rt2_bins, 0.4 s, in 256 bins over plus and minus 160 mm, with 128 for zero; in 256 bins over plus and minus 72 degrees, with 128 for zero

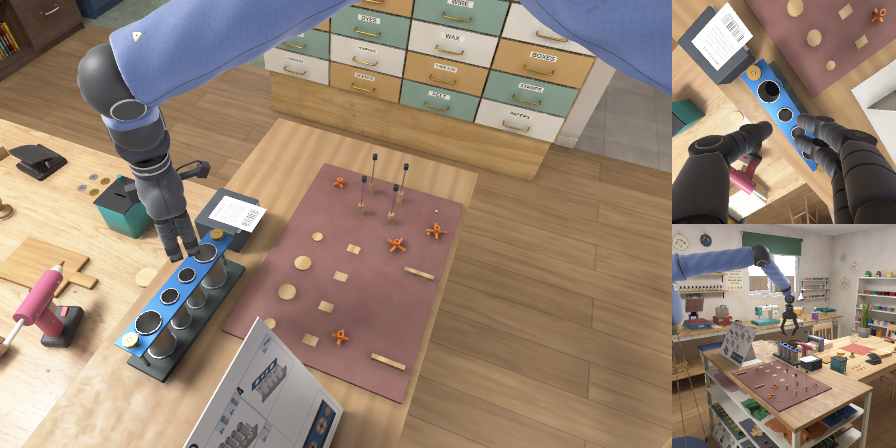R 916 5 229, 1 1 -100, -93 38 -1, 29, tips 0 -27 177, 15 25 178, -15 25 178. Base. Camera 366 212 909, 41 -49 -77, -75 -66 2

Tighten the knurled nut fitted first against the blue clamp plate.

0 137 98 123 127 128 186 205 128 128 128 128 128 128 128 128 128 128 128 128
